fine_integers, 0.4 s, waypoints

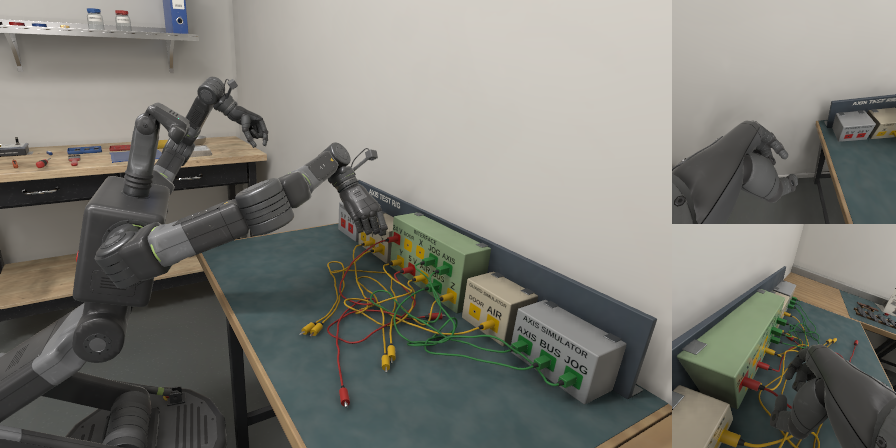R 677 -197 119, 35 4 -94, 12 -99 0, 13, tips 17 27 106, 17 67 107, 6 43 74, -10 40 66, -21 40 58. L 448 310 272, 21 -43 -88, -89 -45 1, 14, tips 15 -26 125, 15 -67 125, 6 -43 74, -10 -40 66, -21 -39 60. Base. Camera 262 -1150 531, 28 89 -35, 96 -30 2
67702,-19679,11853,-30677,-1910,-5565,1276,1713,2707,10630,1734,6665,10720,581,4302,7397,-1020,4047,6567,-2147,3984,5845,44751,31017,27221,23943,-14755,6054,1382,1494,-2626,12457,1528,-6676,12526,626,-4339,7409,-970,-3998,6588,-2110,-3921,5988,0,0,0

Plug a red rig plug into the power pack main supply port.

64284,-20761,13420,-30624,-2104,-5609,1250,1725,2698,10639,1691,6653,10707,571,4311,7417,-1025,4065,6563,-2131,3885,5954,44792,31015,27204,23943,-14758,6052,1379,1542,-2600,12449,1505,-6742,12531,619,-4343,7422,-975,-4002,6585,-2132,-3966,5929,23,6,3
